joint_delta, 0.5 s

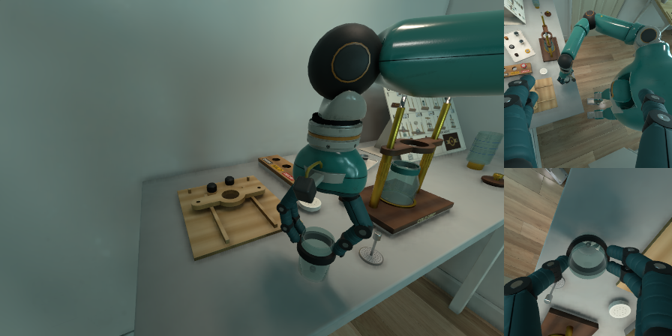R joints 71 51 -65 109 73 -88 23, 422 -149 829, -1 -1 -100, 68 73 -2, 46, tips 0 -32 145, 12 31 146, -12 31 146. L joints 112 55 -29 77 -49 107 -101, 380 85 1381, -16 -67 -72, -98 5 17, 126, tips 0 75 145, 12 -74 147, -12 -74 147. Torso joints 468. Base. Head -9 24. Camera 199 -14 1052, 90 -14 -41, -15 -99 0

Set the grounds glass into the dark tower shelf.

R508504507506510491503482t500508499i500493500m500493499 B500500500
